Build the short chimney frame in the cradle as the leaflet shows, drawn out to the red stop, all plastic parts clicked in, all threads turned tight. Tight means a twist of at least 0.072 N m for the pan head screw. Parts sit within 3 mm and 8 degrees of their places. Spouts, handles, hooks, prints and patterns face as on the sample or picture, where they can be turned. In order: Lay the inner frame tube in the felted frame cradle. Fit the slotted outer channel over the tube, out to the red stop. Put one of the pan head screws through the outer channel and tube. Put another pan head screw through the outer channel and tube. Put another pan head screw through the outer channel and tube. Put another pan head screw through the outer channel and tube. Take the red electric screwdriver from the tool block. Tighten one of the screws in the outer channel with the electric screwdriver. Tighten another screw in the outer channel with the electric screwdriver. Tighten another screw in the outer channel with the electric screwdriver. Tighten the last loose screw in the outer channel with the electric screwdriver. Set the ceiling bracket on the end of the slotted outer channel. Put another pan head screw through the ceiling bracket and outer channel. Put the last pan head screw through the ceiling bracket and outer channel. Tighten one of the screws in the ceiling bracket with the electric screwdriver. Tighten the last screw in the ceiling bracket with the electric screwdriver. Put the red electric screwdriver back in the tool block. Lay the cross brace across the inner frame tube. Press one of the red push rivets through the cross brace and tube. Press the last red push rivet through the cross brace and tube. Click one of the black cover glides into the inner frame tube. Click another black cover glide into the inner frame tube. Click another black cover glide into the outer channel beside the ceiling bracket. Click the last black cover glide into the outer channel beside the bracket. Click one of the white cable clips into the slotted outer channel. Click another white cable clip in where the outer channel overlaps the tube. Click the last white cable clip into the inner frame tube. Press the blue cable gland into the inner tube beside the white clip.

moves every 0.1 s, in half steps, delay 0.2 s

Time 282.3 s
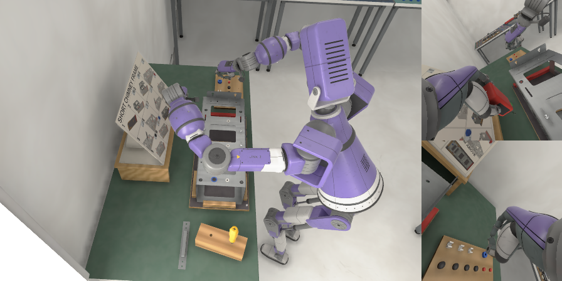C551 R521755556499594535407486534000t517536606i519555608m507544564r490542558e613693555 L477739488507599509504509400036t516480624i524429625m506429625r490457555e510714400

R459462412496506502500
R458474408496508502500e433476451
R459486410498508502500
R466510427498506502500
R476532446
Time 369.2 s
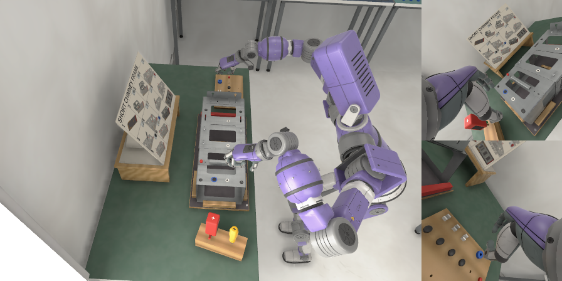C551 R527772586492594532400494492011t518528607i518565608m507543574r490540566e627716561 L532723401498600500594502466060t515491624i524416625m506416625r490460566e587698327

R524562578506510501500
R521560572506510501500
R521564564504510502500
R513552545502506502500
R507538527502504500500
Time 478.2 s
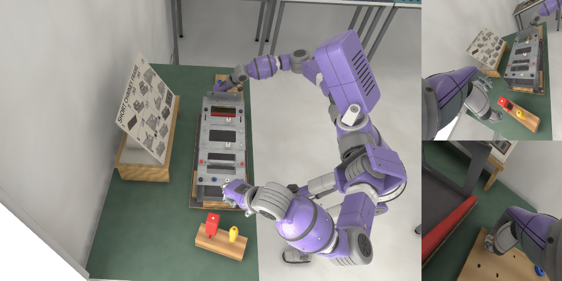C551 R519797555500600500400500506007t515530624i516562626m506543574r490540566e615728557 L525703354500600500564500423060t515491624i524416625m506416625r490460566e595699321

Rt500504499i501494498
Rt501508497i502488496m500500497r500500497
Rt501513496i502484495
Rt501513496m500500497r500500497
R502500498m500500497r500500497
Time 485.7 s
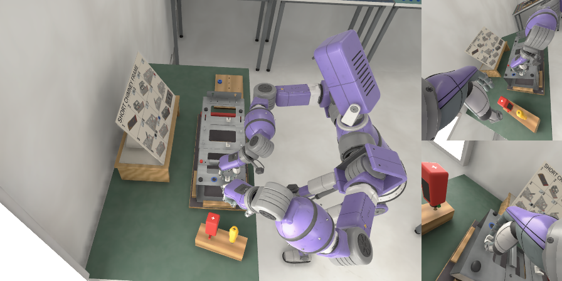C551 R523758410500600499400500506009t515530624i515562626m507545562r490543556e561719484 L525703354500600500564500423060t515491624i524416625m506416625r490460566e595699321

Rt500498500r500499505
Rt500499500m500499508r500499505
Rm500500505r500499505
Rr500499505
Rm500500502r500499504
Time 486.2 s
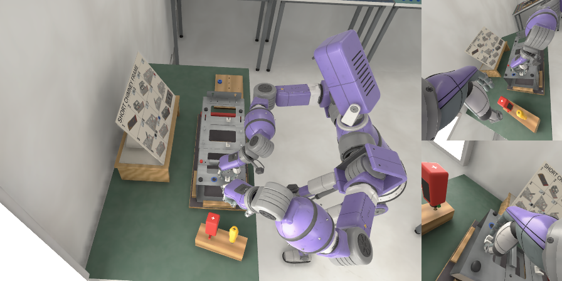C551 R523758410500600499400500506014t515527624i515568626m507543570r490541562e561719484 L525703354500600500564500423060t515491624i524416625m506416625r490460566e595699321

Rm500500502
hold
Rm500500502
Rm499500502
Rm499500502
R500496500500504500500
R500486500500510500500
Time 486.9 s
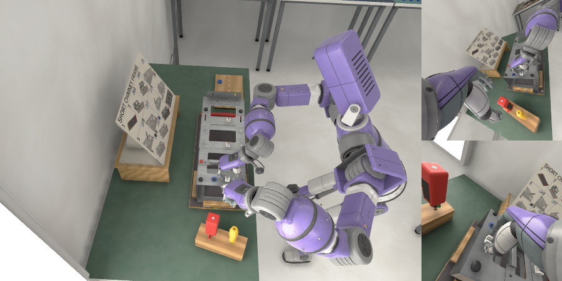C551 R523758410500600499400500506014t515527624i515568626m506543573r490540566e561719484 L525703354500600500564500423060t515491624i524416625m506416625r490460566e595699321

R496482500502514500500
R490486503502518500500
R482492504502520500500e500482482
R476496504502520500500e500472480
R480502504500516500500e501476488
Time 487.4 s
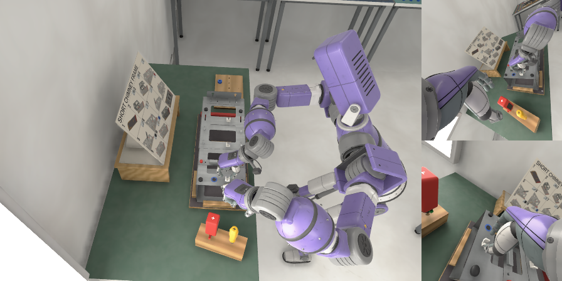C551 R521755410500600500402500520014t515527624i515568626m506543574r490540566e561716479 L525703354500600500564500423060t515491624i524416625m506416625r490460566e595699321

R490512503e499486494
R498518502500502500500e500494500
R500520502e500498500
R500524500e500502500
R500530500t500497501
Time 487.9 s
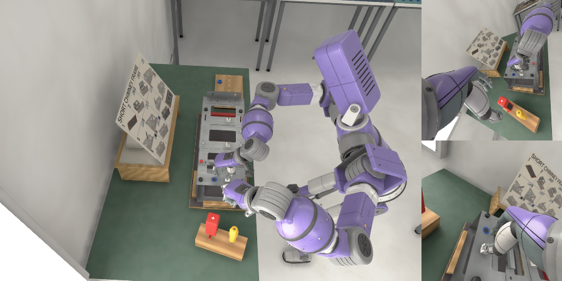C551 R518757411500600500404500527012t515528624i515568626m506543574r490540566e561712478 L525703354500600500564500423060t515491624i524416625m506416625r490460566e595699321

R500532502
Rt500496502
R498530502t500495502
Rt500494502
Rt500493502
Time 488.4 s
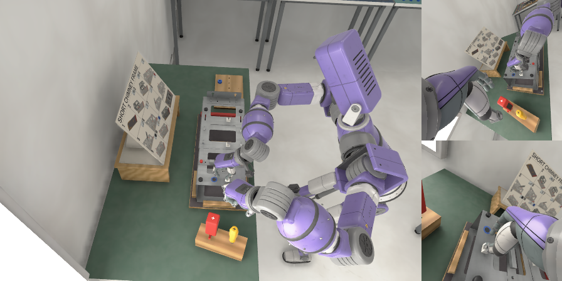C551 R518758411500600499404500527011t515529623i515568626m506543574r490540566e561712478 L526703354500600500564500423060t515491624i524416625m506416625r490460566e595699321

hold
Rt501492503
R498512502t501486502i500505499
R498482504t501485502e500482502
R500462520502498502500t500484502e500458518
R503454546502496502500t500488501e500456544
R503466572504494500500t500502499e503472570
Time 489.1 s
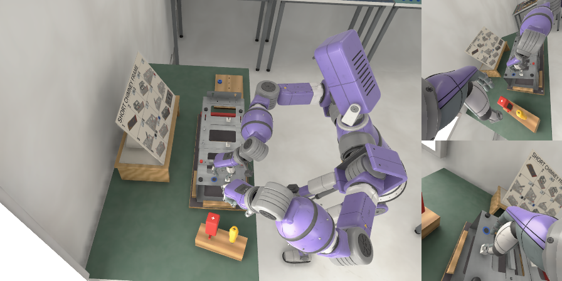C551 R517755412501600500404501527023t516519625i515572625m506543574r490540566e561708480 L525704354500600500564500423060t515491624i524416625m506416625r490460566e595699321

R501480590504492500500t500507499e507482586
R498490603504492500500t499508499e512494597
R500492600504492498500e520494598
R501492604504492498500
R500496602504492500500
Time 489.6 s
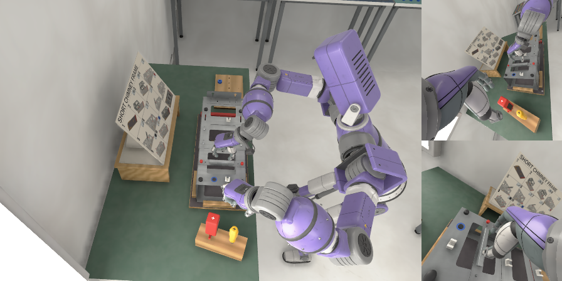C551 R518748435500600503402500521023t515520625i515573625m506543574r490540566e564703504 L525703354500600500564500423060t515491624i524416625m506416625r490460566e595699321

R500500602506494499500
R500498602506494497500
R500496600504492498500
R500496602504492500500
R500496602506494499500
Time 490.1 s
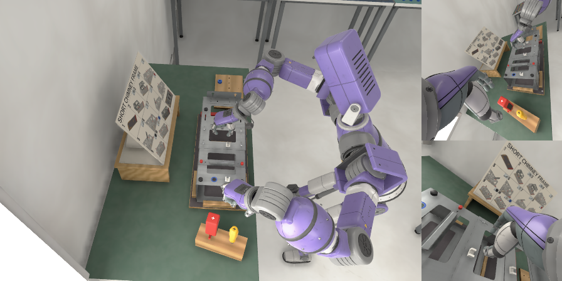C551 R518747463501600507401500514022t515521625i515573625m506543574r490540566e575705528 L525703354500600500564500423060t515491624i524416625m506416625r490460566e595699321

R500494602506494499500
R500492600506494499500
R500490600506496499500
R500486600508498499500e552492541
R498482599508498499500
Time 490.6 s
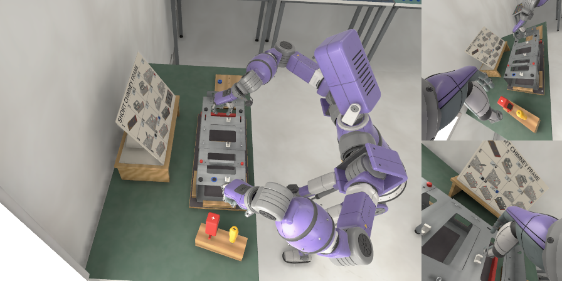C551 R519745491501599512400500508022t515521625i515573625m506543574r490540566e590707545 L525703354500600500564500423060t515491624i524416625m506416625r490460566e595699321

R498484599510498499500
R498494603510500499500
R498508601508502499500
R500522600508502499500
R502532598508500499500
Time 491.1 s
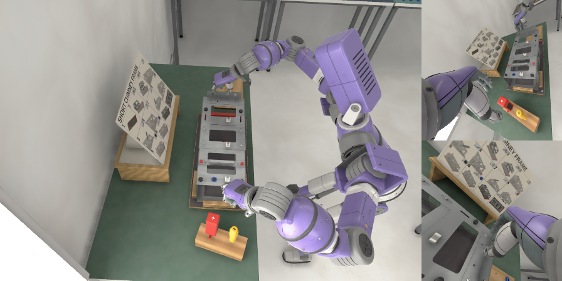C551 R518742519501598520400500507022t515521625i515573625m506543574r490540566e603707553 L525703354500600500564500423060t515491624i524416625m506416625r490460566e596698321

R504538594506500499500
R503544592506500499500
R503548592506500501500
R503550590504500502500
R503550588504498500500
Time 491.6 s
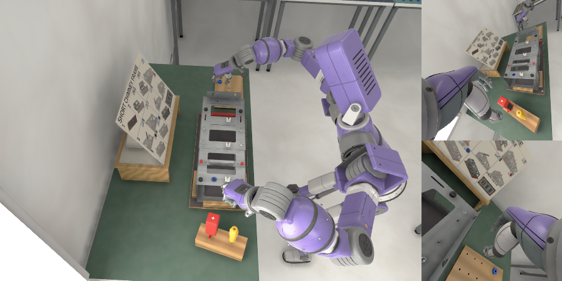C551 R519752546502597526400500507022t515521625i515573625m506543574r490540566e614712558 L525703354500600500564500423060t515491624i524416625m506416625r490460566e596698321

R503552586504498500500
R505554586504500502500e511504505
R505554584504500502500
R503552584506500501500
R503558584
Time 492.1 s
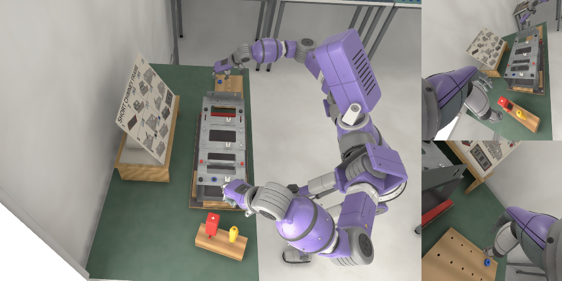C551 R520767571502596530400500506022t515521625i515573625m506543574r490540566e617714559 L525704354500600500564500423060t515491624i524416625m506416625r490460566e595699321

R502560580504498500500
R504562576504498500500
R503564568504500502500
R501558554504500502500
R501546532
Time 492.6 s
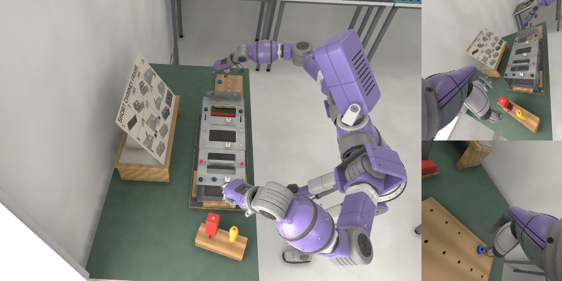C551 R521783593502594533400500505022t515521625i515573625m506543574r490540566e612720557 L525703354500600500564500423060t515491624i524416625m506416625r490460566e595699321

R502530516
R501514506
hold
hold
hold
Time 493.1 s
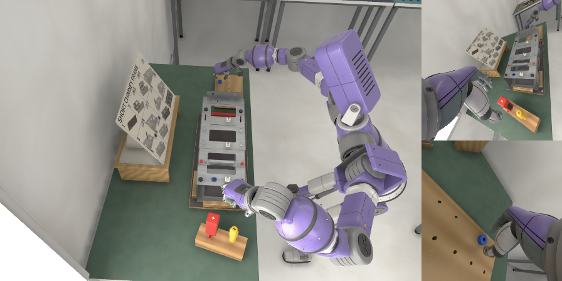C551 R521792600502594534400500505022t515521625i515573625m506543574r490540566e609724555 L525703354500600500564500423060t515491624i524416625m506416625r490460566e595699321

hold
R500514498
R498528498
R498526500
R500518500
R500508500
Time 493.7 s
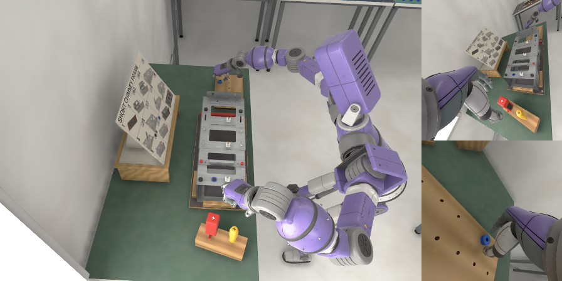C551 R521796599502594534400500505022t515521625i515573625m506543574r490540566e607726554 L525703354500600500564500423060t515491624i524416625m506416625r490460566e595699321

hold
hold
hold
R500502500t500505500i500496501
hold
Rt500505500i500495500
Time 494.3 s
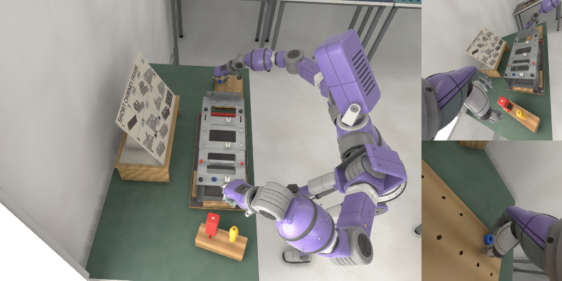C551 R521797600502594534400500505021t515522625i515572625m506543574r490540566e607727554 L525703354500600500564500423060t515491624i524416625m506416625r490460566e595699321

Rt500505500i500492500
Rt500505500i500492500
Rt500505500i500493500
Rt501501500i501495499
Rt501506498i502491497
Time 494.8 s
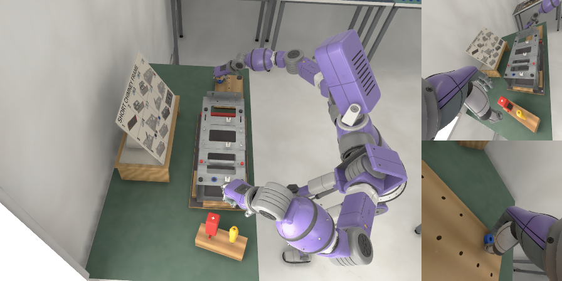C551 R521797599501594534400499505012t515528625i515566627m506543574r490540566e607726554 L525703354500600500564500423060t515491624i524416625m506416625r490460566e595699321

R500502500500500498500t501512497i502486496m500500497r500500497
Rt501516495i502484495
Rm501500497r500500497
Rt502516495m500500497r500500497
R500502500m500500497
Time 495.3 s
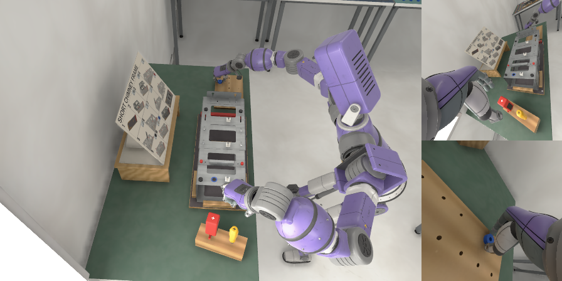C551 R521797599502594534400500505010t514529624i515564626m506543571r490540563e607727554 L525703354500600500564500423060t515491624i524416625m506416625r490460566e595699321

Rt502515496m500500497r500500497
hold
Rm500500497r500501497
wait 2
R500494500t503515496m500501497r500501498
R500486500
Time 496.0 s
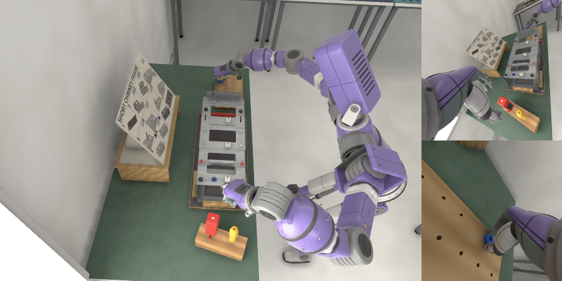C551 R521797599502594534400500505010t514529624i515564626m506544566r490541558e607727554 L525703354500600500564500423060t515491624i524416625m506416625r490460566e595699321

R500480498
R499474492
R498460476500498500500e517472512
R496446460500496500500e522464516
R494436440500496500500
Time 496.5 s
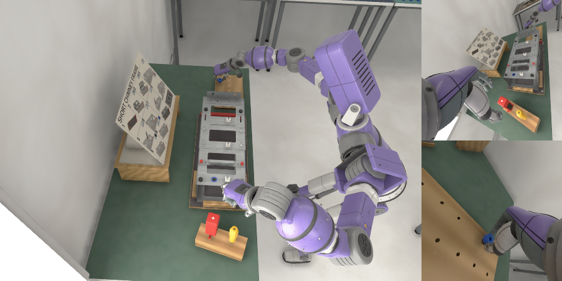C551 R520791597502594534400500504010t515529624i515564626m506545563r490542556e610722556 L525703354500600500564500423060t515491624i524416625m506416625r490460566e595699321

R491430429500494500500
R490428423498494500500
R490430421498494500500
R490434421500494498500
R490432419500492498500
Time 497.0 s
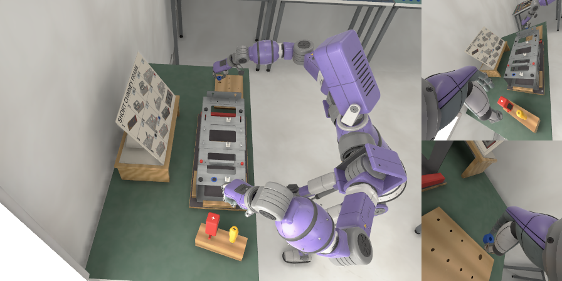C551 R518772578499594534400500499010t515529624i515564626m506545563r490542556e616716559 L525703354500600500564500423060t515491624i524416625m506416625r490460566e595699321

R492436418498492500500
R492438416498492500500
R491438412500492498500
R491444412500492498500e473476491
R490446406500490500500
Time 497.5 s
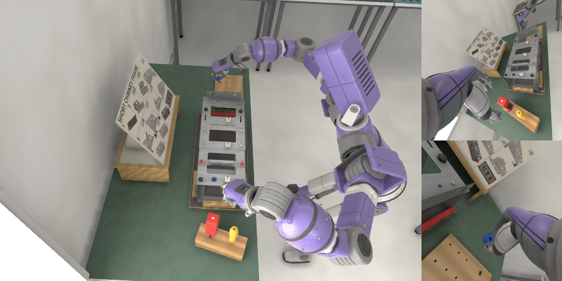C551 R516754555497594534400500492010t515529624i515564626m506545563r490542556e614712558 L525703354500600500564500423060t515491624i524416625m506416625r490460566e595699321

R492452404500490500500
R494460404498488500500
R496466404498488500500
R498474398500486498500
R497482396500486498500
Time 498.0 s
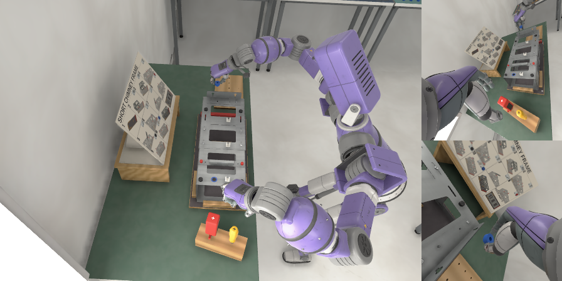C551 R514742529493594534402500482010t515529624i515564626m506545563r490542556e605707554 L525703354500600500564500423060t515491624i524416625m506416625r490460566e595699321

R500492398500484500500e459484476
R501502395500484500500
R504508397498484500500
R502512397498484500500
R501512393500484500500
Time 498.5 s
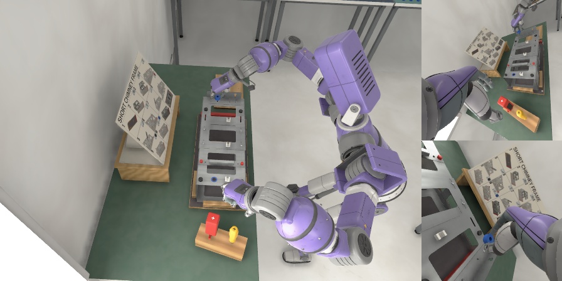C551 R514740500489594532405500468010t515529624i515564626m506545563r490542556e593704547 L525703354500600500564500423060t515491624i524416625m506416625r490460566e595699321

R499510396500484500500e451490455
R499510394500484500500
R497510396498484500500
R498512398498486500500
R497510396500486500500e453498434
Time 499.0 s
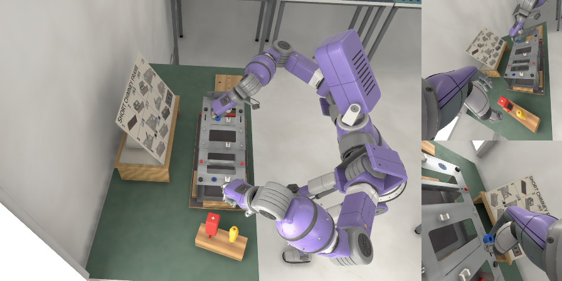C551 R514743471484594530411500454010t515529624i515564626m506545563r490542556e579704533 L525703354500600500564500423060t515491624i524416625m506416625r490460566e595699321

R495508396500486500500e457494430
R496508398498488500500e460500428
R496512398498488500500e464504425
R493512396500488500500e468502419
R493514394500486502500t501516495r499501500e471506414
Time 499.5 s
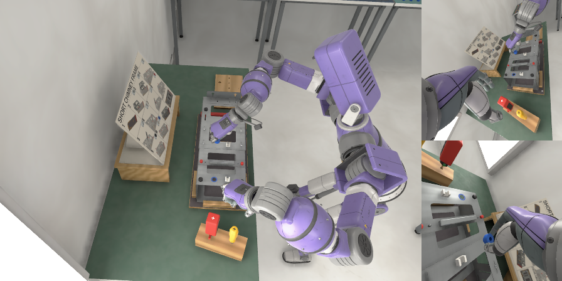C551 R512746442481594528418500443010t515529624i515564626m506545563r490542556e567703514 L525703354500600500564500423060t515491624i524416625m506416625r490460566e595699321

R496516400500488502500e478512418
R496522406498488500500e484510423
R495528414498488500500
R496532438
R498530464500496502500
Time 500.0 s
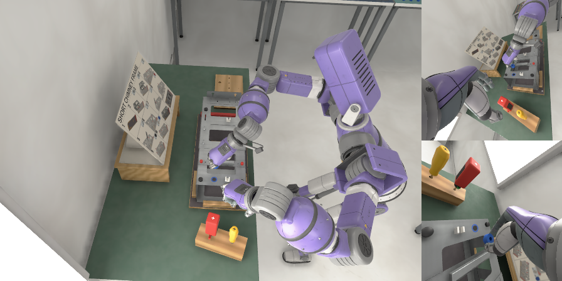C551 R511752413478594526425501434010t515529624i515564626m506545563r489543556e562706491 L525703354500600500564500423060t515491624i524416625m506416625r490460566e595698321

R498518484
hold
hold
hold
hold
hold
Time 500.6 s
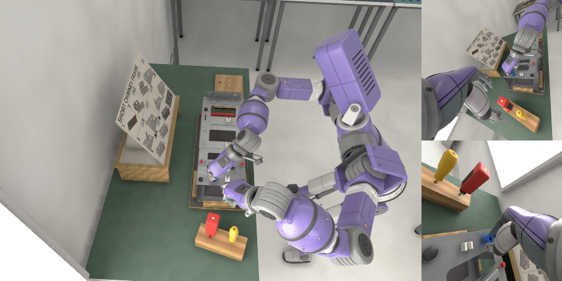C551 R510756410477594525426500433010t515529624i515564626m506545563r489543556e561708487 L525703354500600500564500423060t515491624i524416625m506416625r490460566e595698321

hold
R500502502494500497500
R498502504487500491500
R497504506481500488500
R497506506478500486500
R496504504483500488500
R498504502487500491500
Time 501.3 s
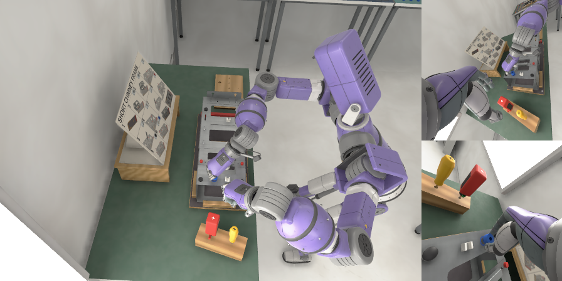C551 R510756411483597515426498433010t515529624i515564626m506545563r489543556e561712492 L525703354500600500564500423060t515491624i524416625m506416625r490460566e595698321

R498504502491500495500
R498506502496500496500
R498504502498500498500
hold
R500502500
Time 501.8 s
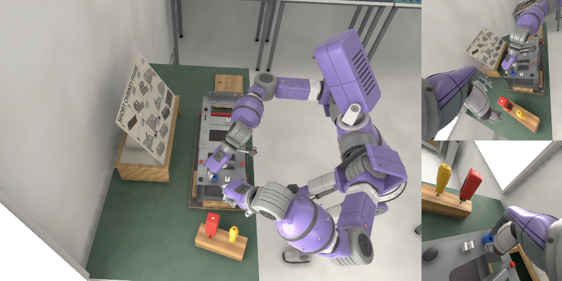C551 R510758411490599506426496433010t515529624i515564626m506545563r489543556e562714494 L525703354500600500564500423060t515491624i524416625m506416625r490460566e595698321

R498502502
R498502502502500502500
R498502500507500505500
R502500496513500513500
R506502495518500516500
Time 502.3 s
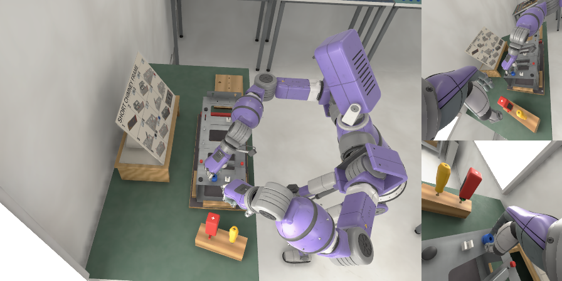C551 R509758411489599507426496433010t515529624i515564626m506545563r489543556e562714494 L525703354500600500564500423060t515491624i524416625m506416625r490460566e595698321

R507502493518500516500
R505504493518500514500
R504504496513500511500
R504506498507500505500
hold
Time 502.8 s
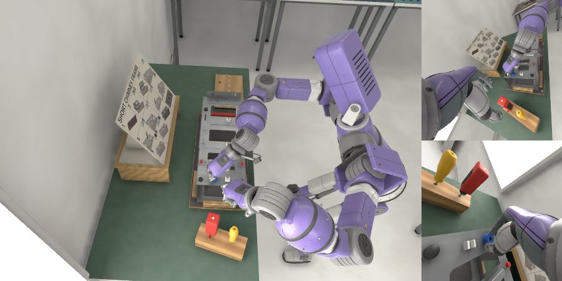C551 R510759411475594523426497433010t515529624i515564626m506545563r489543556e561712489 L525703354500600500564500423060t515491624i524416625m506416625r490460566e595698321

hold
hold
hold
Rt502511497i502488497
Rt501504499i501496499
Rt500499500i500501500
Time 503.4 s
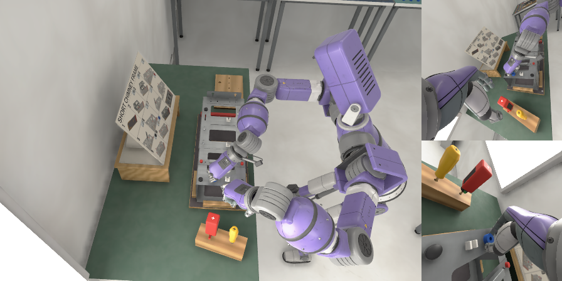C551 R510759410474594523426497433010t515529624i515564626m506545563r489543556e561712488 L525703354500600500564500423060t515491624i524416625m506416625r490460566e595698321

Rt500499500i500501500
Rt500498500i500501500
Rt500498500i500502500
Rt500496500i500504499m500500502r500499501
Rm500499506r500499505
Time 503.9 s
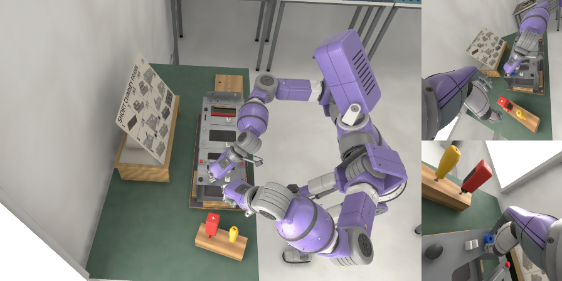C551 R510759410475594523426497433014t515527624i515567626m506545563r489543556e561712488 L525703354500600500564500423060t515491624i524416625m506416625r490460566e595698321

Ri500502500m500498507r501497507
Rm500499507r501498507
Rm500500502r500499505
Ri500499500m500500502r500500503
Rm500500502
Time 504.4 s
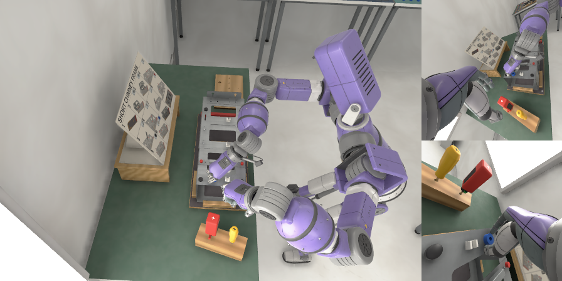C551 R510759410475594523426497433018t514524624i515571626m506543571r490540564e561712488 L525703354500600500564500423060t515491624i524416625m506416625r490460566e595698321

hold
Rm500500502
Rm500501502
R500496500495500494500
R498492500489500487500e501496514
R496490502482500482500
R496488504480500478500
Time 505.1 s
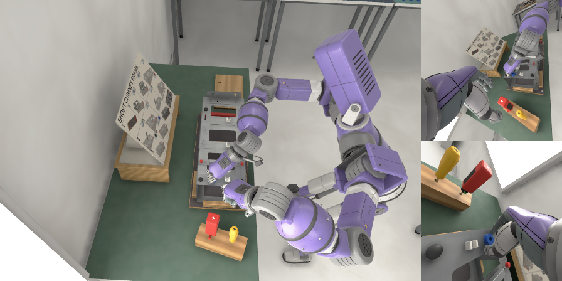C551 R510759410477595521426497433018t514524624i515570626m507543574r490540566e561712490 L525703354500600500564500423060t515491624i524416625m506416625r490460566e595699321

R496488504480500478500
R496490504482500480500
R496494502484500484500
R496498502489500489500
R498500500495500494500
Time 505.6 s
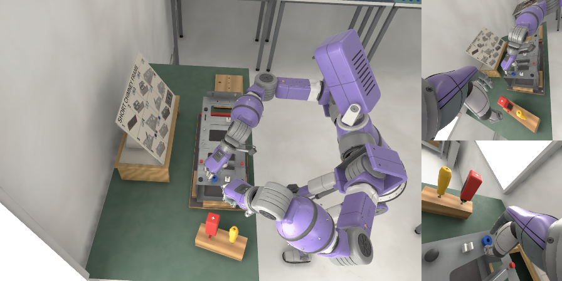C551 R510756411496600504426499433018t514524624i515570626m507544574r490540566e562714494 L525703354500600500564500423060t515491624i524416625m506416625r490460566e595699321

R498500500
R500500500
hold
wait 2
Rt501505500i500494499
hold
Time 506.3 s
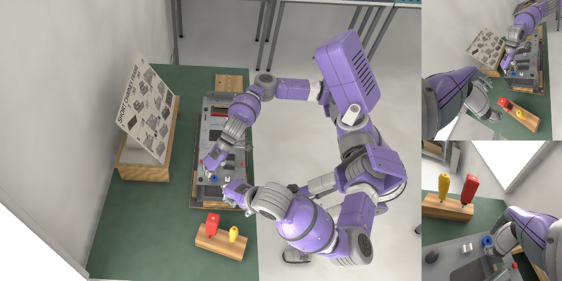C551 R510756411500600500426500433018t514524624i515570626m507544574r490540566e562715494 L525703354500600500564500423060t515491624i524416625m506416625r490460566e595699321

Ri500494500
Rt500504500i500496500
Ri500496500
Rt500503500i501495500
Rt500504500
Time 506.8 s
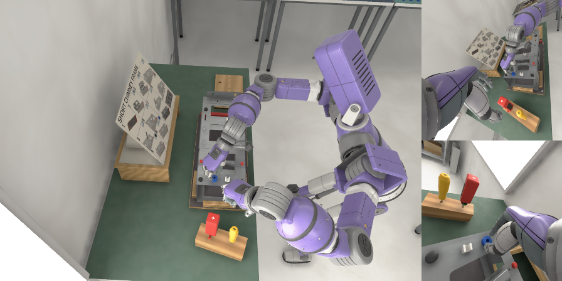C551 R510756411500600500426500433008t515530624i515562625m507544574r490540566e562715494 L525703354500600500564500423060t515491624i524416625m506416625r490460566e595699321

Rt500504500i501496500
Rt500504500i500495500
Rt500504500
Rt500504500i500495500
Rt500504500i501495500
